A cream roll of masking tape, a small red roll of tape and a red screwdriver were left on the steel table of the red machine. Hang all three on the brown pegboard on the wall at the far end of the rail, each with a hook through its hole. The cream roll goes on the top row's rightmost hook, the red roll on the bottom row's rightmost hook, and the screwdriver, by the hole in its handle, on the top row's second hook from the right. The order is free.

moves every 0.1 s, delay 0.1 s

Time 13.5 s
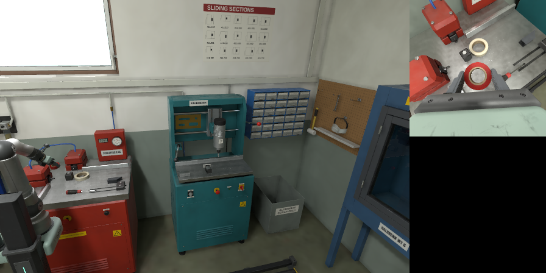C522 R232708610517578560596500473060e254624499

R500481500e500480500
R500481500e500480501
R499481500e500480500
R499484500e499480501
R500489500e499482503
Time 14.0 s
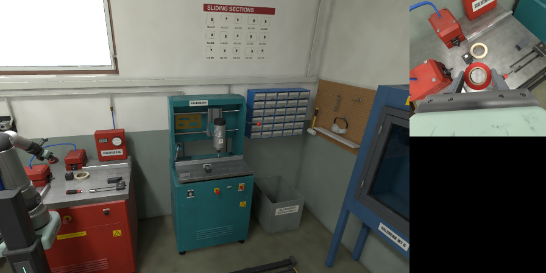C522 R232697610517578560596500473060e254613499

hold
hold
hold
hold
hold
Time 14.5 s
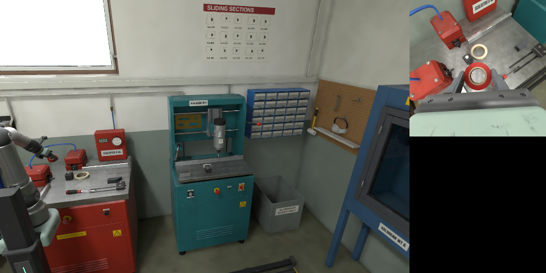C522 R232694610517578560596500473060e254608500

B500499500
B500496498
B500491496
B500486494
B500480492
B500475489
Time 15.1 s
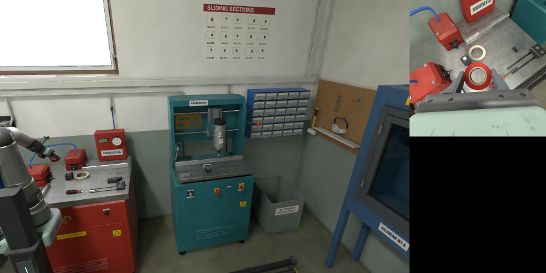C522 R237694611518578560596500472060e257608501

R501500500 B501470487
B501465485
B501461484
B502457482
B503452480
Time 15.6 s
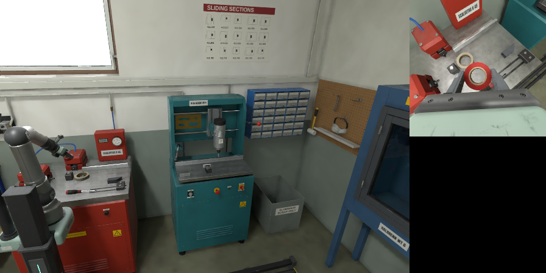C522 R263694617521578559594500466060e279608507

B504448478
B505445477
B507442475
B508439474
B509436473
